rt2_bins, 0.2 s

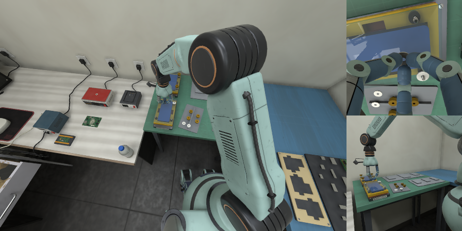R 474 258 910, -1 0 -100, 65 -76 0, 6, tips 0 -11 147, 10 5 147, -9 6 147. Base. Camera 39 210 1503, 49 0 -87, -1 -100 0

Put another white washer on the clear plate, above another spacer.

0 144 147 125 128 128 128 255 128 128 128 128 128 128 128 128 128 128 128 128
